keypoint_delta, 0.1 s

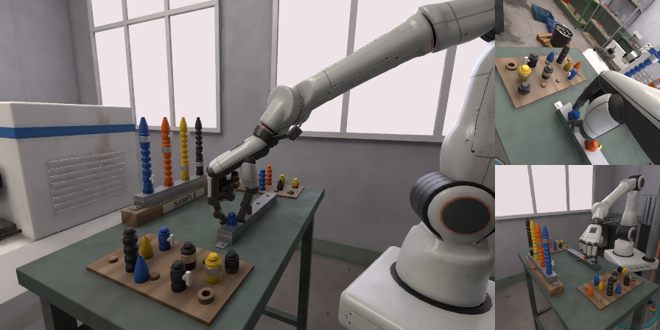R -36 233 539, 0 100 0, -100 0 -7, 9, tips 17 44 177, 24 86 178, 10 62 99, -14 58 89, -31 58 79. Base. Camera 1108, 0 20 98, 100 -1 0

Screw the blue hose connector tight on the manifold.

R500499500492501499510501500t504499500i498501500m500500499r500500500l500500500 B500500500
